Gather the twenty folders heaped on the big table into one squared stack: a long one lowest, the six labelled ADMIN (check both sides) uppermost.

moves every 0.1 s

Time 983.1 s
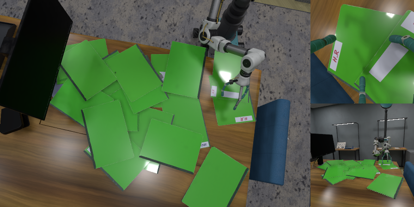C576 R624840343493586449511551585126t500431700i560536700m440535699e588827443

R536495561482500503500e498534543
R542503570479500503500i500499500e497538552
R544504572478500503500e498534554
R545506572478500503500e499530553
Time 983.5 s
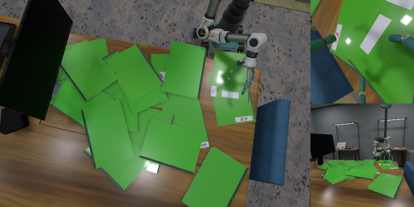C576 R637839364490571430509571570126t500431700i560535700m440535699e587839459

R544506571478500503500
R542506568478500503500
R537505561480500502500
R530504549484500502500
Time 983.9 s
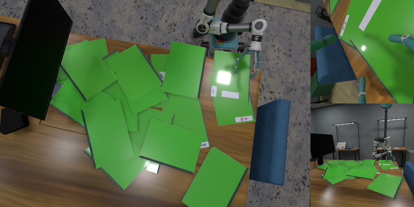C576 R650839385488551415507586551126t500431700i560535700m440535699e587847476

R521503533490500501500
R512502517495500501500
hold
hold
